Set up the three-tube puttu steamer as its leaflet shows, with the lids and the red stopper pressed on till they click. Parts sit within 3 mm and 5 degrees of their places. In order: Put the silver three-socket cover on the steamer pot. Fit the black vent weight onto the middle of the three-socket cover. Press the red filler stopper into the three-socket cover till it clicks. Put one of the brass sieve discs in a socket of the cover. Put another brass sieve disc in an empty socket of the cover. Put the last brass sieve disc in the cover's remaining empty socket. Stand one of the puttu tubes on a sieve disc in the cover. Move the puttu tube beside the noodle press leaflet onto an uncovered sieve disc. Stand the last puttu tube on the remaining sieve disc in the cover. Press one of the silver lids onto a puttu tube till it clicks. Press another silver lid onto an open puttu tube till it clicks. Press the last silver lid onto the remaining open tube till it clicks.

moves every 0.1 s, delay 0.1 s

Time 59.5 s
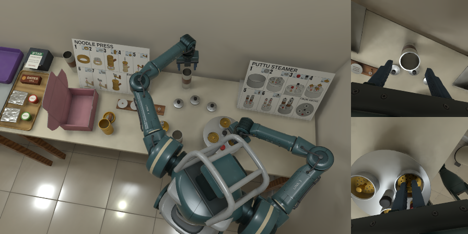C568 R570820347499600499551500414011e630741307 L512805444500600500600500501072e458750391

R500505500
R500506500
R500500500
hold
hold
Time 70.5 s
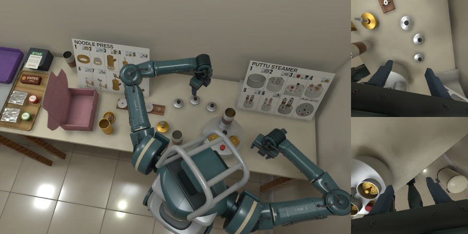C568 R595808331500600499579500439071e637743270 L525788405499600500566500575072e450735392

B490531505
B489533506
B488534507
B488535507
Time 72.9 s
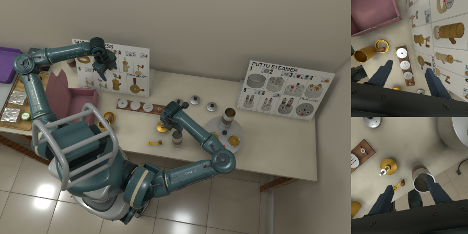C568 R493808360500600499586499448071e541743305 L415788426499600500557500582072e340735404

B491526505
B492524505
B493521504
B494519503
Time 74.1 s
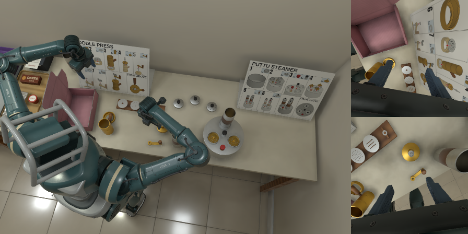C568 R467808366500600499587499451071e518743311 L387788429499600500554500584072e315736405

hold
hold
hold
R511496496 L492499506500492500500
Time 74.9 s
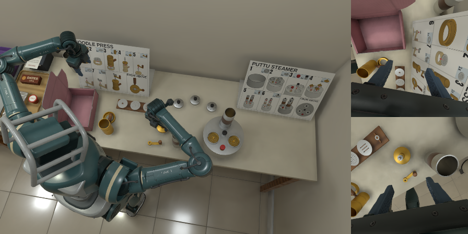C568 R479805361500600499587500451071e521744302 L381788435498600500532501595072e313736404

R549495481 L481499524500467502500
R539504485e502510468 L480499523500466502500e499497498
R526511490 L480500521499466502500
R512510495 L480500518499466502500
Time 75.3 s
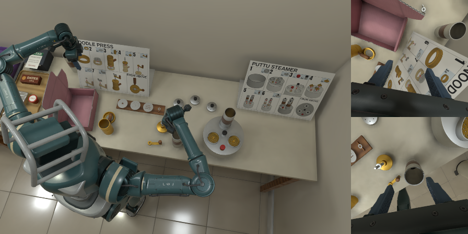C568 R496804354499600499587500451071e523750285 L373787445496600499484500599072e312736404

R504505498 L479502516499466502500
L479502513499467502500
L478502511498467502500
L478502509498466501500
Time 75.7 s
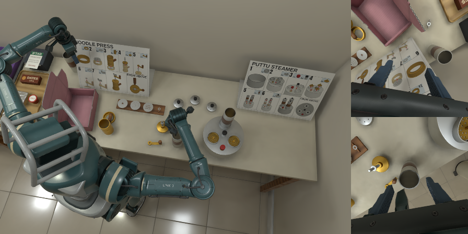C568 R498806353500600499587500451071e523751282 L364788451495600495439501579072e310737403

L478503508498466501500e492500496
L477503507498466501500
L477503506498466501500
L477504506498466501500
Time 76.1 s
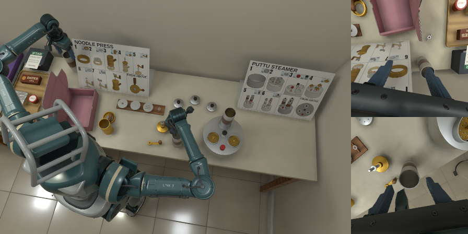C568 R498806353500600499587500451071e523751283 L354789454497600491408501540072e307737402

L477505506497466501500
L477506506497466500500
L478507506498466500500
L479510509498467500500
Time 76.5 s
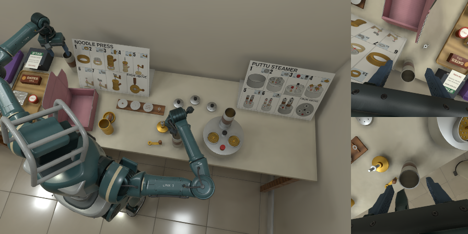C568 R498806353500600499587500451071e523751283 L346791456501599488400501497072e303740400

L481512512497467500500e497504499
L486516517497466499500e502504502
L494518520498466499500
L502519522498467499500
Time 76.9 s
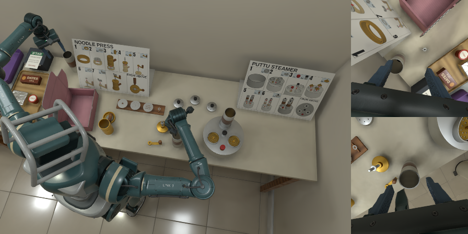C568 R498806353500600499587500451071e523751283 L338797462509599487416501445072e301742400

L509518523498470499500
L513517521499474499500
L514514518500480499500
L509508510500488500500
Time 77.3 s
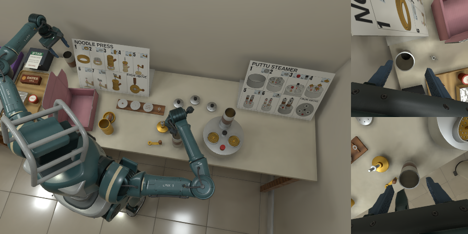C568 R498806353500600499587500451071e523751283 L341804470515598490443500418072e307745404

hold
hold
L500499500
L500501500
L500511499
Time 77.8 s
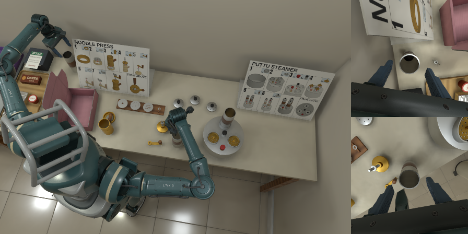C568 R498806353500600499587500451071e523751283 L343806473516598492452500412072e310746406

L499522498
L499531498
L500533500
L500529501
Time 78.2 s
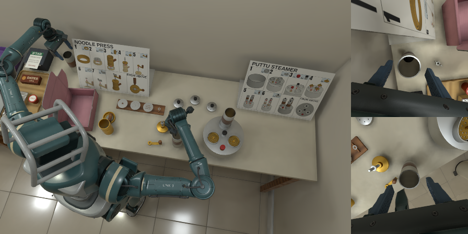C568 R498806353500600499587500451071e523751283 L343813472515598492451500413072e309749406

L501522501
L500512500
hold
hold
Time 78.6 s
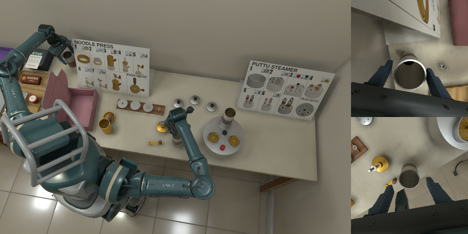C568 R498806353500600499587500451071e523751283 L343823472516598492451500413072e310753407

hold
R500511500 L500500500
R499522500
R500530500
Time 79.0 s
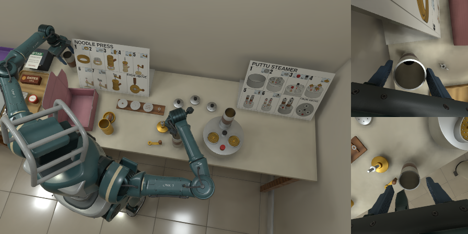C568 R498809353500600499587500451071e523752283 L343823472516598492451501413072e310753407

R500532500
R500529500
R500521500
R500511501
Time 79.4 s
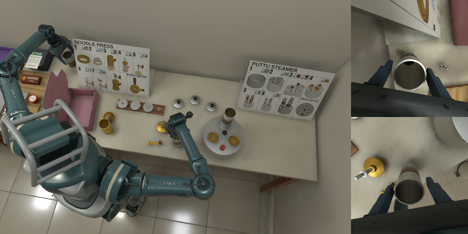C568 R498821353500600499587500451071e523755284 L343823472516598492451501413072e310753407

R500504500
hold
hold
R500500500500500500460 L500500500500500500460
R500500500500500500460 L500500500500500500460
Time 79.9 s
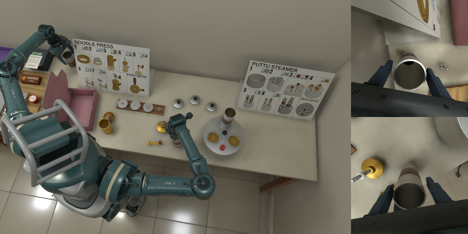C568 R498823353500600499587500451071e524756284 L343823472516598492451501413072e310753407

R500500500500500500460 L500500500500500500460
R500500500500500500460 L500500500500500500460
R500500500500500500490 L500500500500500500490
R500500500500500500490 L500500500500500500490
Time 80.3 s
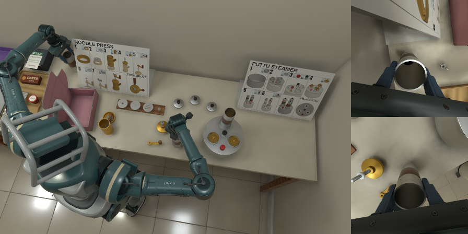C568 R498823353500600499587500451053e524756284 L343823472516598492451501413053e310753407

R499493501500500500490 L500493500500500500490
R497481503 L500480499500501500500
R492468508e499486508 L501465499500502500500e499483496
R483459515 L501453498500503500500
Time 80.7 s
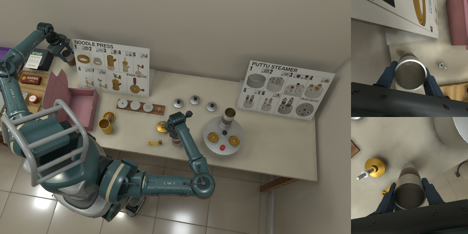C568 R497818354500600499587500451053e524755284 L343818472515598492450500413053e309751407

R476457522 L501447497500505500500
R471459527 L501445495500506500500
R473469526 L502445493500506499500
R477483522 L503445491500506499500
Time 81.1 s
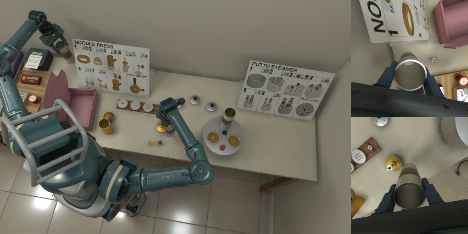C568 R487801364500600499587499451053e522746295 L344796471515598491445501417053e309743405

R484494515 L504446488500507500500
L506446486500507500500
L507447483500507500500e505477492
L507448479500507500500e504476491
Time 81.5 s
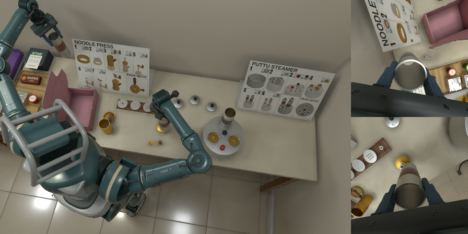C568 R482798369500600499587499451053e520742304 L345773466514598489437501422053e310735403

L509451475500508500500
L511455471500508500500
L513461465500507500500
R500499500 L515469458500507500500
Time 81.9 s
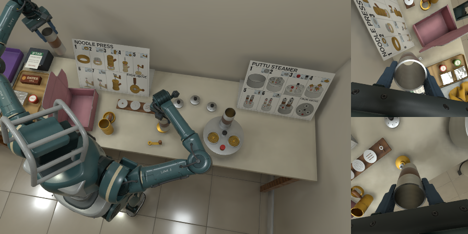C568 R482798369500600499587499451053e520743304 L349755457513598489430501428053e311726398

L517483453499508500500
L519501452499508500500
L517519456499507500500
L515533462499506500500e477513491
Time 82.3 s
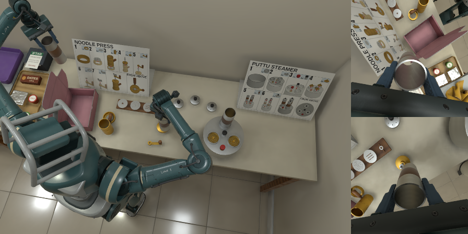C568 R482798369500600499587500451053e520743304 L357749436511599487422501437053e304724393

L512544470499506500500e480517494
Re499497499 L510550478499506499500e483520498
L507553485499505499500e486521500
L504554489500505500500
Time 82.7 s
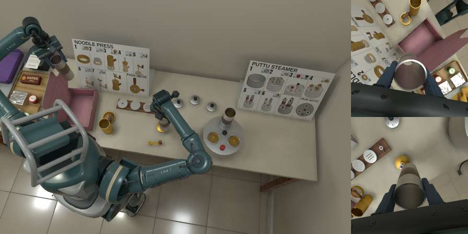C568 R482798369500600499587499451053e520742304 L361767424510598486417501445053e295730390

L503550493500504500500
L502542497500503500500
R500500500 L500528499500502500500
L500512499
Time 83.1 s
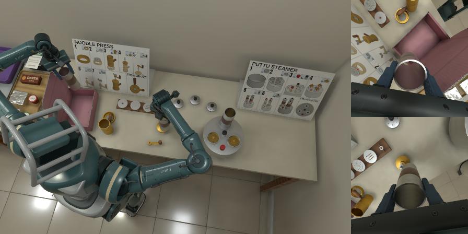C568 R482798369500600499587499451053e520742304 L362787422509598485414500449053e292738391

L500502500
hold
hold
B499498498
B497494494
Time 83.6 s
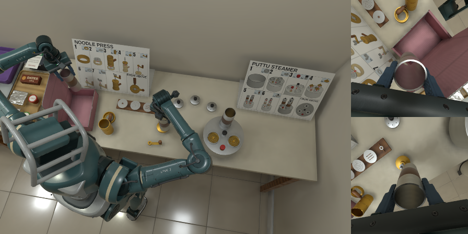C568 R482798369500600499587499451053e520742304 L362788422509598485413501450053e291739391

B494488487
B490482479
B487476472
B484472467
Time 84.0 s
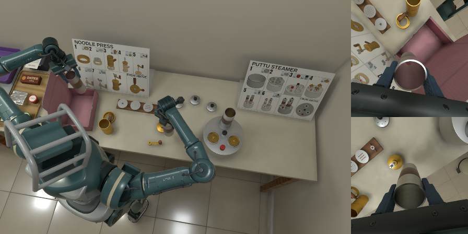C568 R487798362500600499585499448053e523742296 L369788419509598485412501453053e298739391

B482468463
B480466461
L500499499 B480465459
B479465458
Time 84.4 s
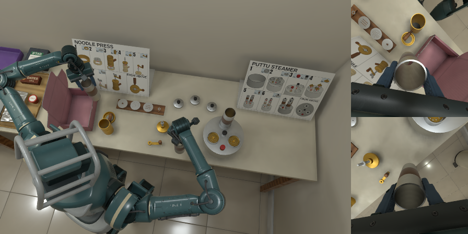C568 R503798336500600499579499438053e530742270 L393788406507598484407500464053e316739388

B480465460
B481467463
B484471466
B486475470
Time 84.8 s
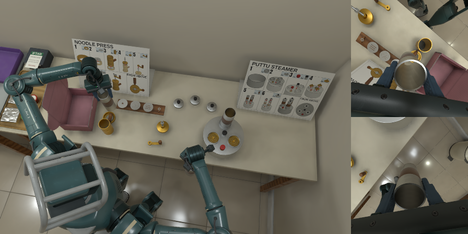C568 R514798311500600499572500430053e535742239 L412788393505598483404500473053e336739382

B489480476
B492486483
B496492491
B500496497
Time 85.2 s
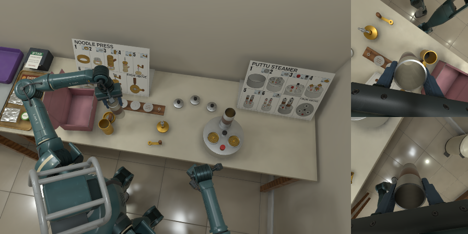C568 R521798293499600499566500425053e535742220 L425788382504598483402500481053e348739377

B508495500
B519489500
B530482500
B540476500
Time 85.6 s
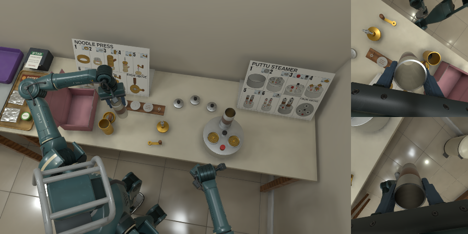C568 R524798294500600499566499425053e539742220 L428788383504598483402501481053e352739378

B547471500
B552467500
B555465499
B556465499
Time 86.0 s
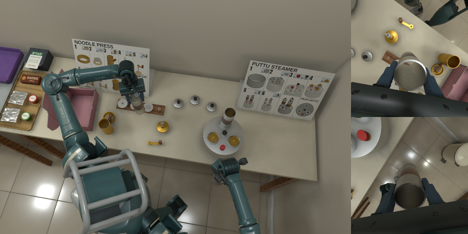C568 R549798300500600499566499425053e561742226 L453788389504598483402501481053e374739383

B556466499
B553468500
B548471500
B541475500
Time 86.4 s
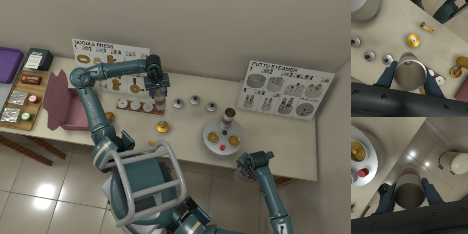C568 R576798307499600499566500425053e587742232 L480788396504598483402500481053e400739390

B532480500
B522486500
B511493500
hold
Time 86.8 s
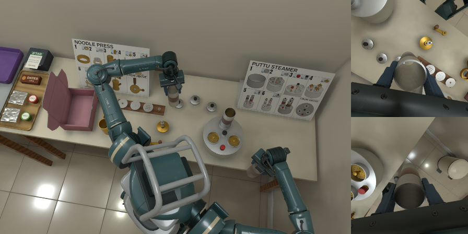C568 R590799310499600499566500425053e604742236 L494788399504598483402500481053e417739394

hold
hold
hold
hold
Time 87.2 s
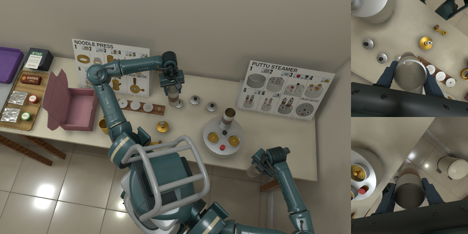C568 R590798310500600499566499425053e604742237 L494788399504598483402501481053e417739394

hold
L501499498
L509498491
L519496482
L530494472
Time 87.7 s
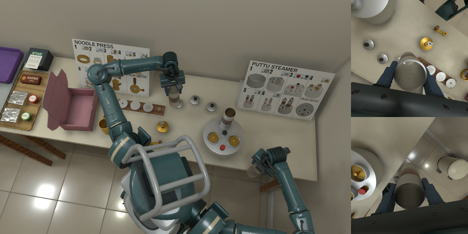C568 R590798310500600499566499425053e604742237 L495788399504598483402501481053e419738395

L537493465
L540493462e538477501
L540493461
L541493461
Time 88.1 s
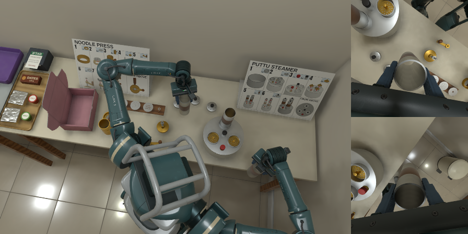C568 R590798310500600499566499425053e604742237 L508786387504598483402501481053e432731396

L541494461
L541496461499499500500
L541497461
L540500461500500500500e548486486
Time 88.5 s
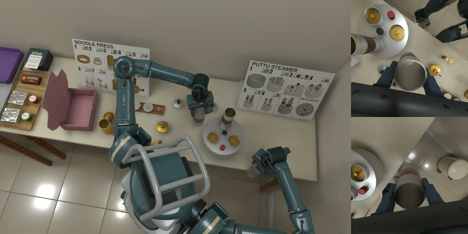C568 R590798310500600499566499425053e604742237 L527784368504598483402501481053e451723394

L539502463
L531508471
L522512480
L511509491
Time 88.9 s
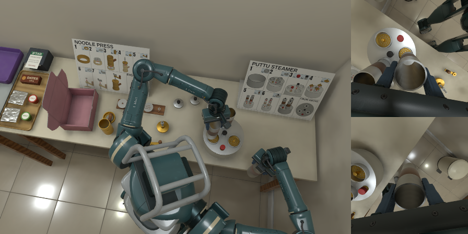C568 R590798310500600499566499425053e604742237 L542785353503598483402500481053e470719388

L504503497
L500500500
hold
hold
hold
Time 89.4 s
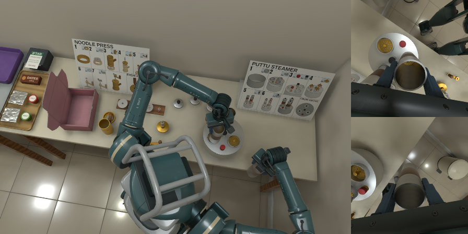C568 R590798310500600499566499425053e604742237 L545788350504598483402501481053e473720387

L499500501
L499502503
L498503504
L498503504
L498503503
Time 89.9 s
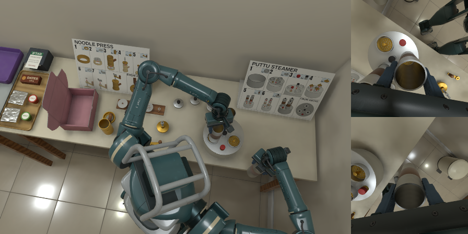C568 R590798310500600499566499425053e604742237 L544789351504598483402501481053e473720388

L499503504
L499504503
L500505502
L500505500
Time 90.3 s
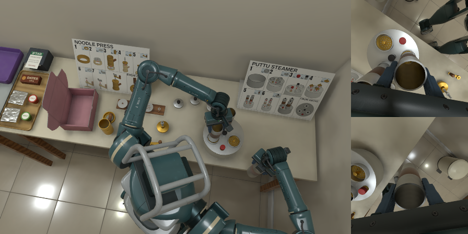C568 R590798310500600499566499425053e604742237 L544790352504598483402501481053e472721388

L500505500
L500505500
L499506500
L500506500
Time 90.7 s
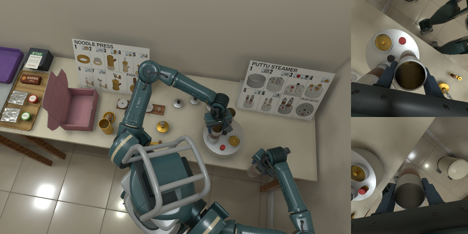C568 R590798310500600499566499425053e604742237 L544793352504598483402501481053e472722389

L500505501
L500505500
L500505500
L500506500
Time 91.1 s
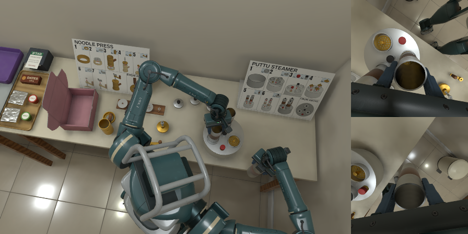C568 R590798310500600499566499425053e604742237 L544795352504598483402501481053e473723389

L500506501
L500500500
hold
hold
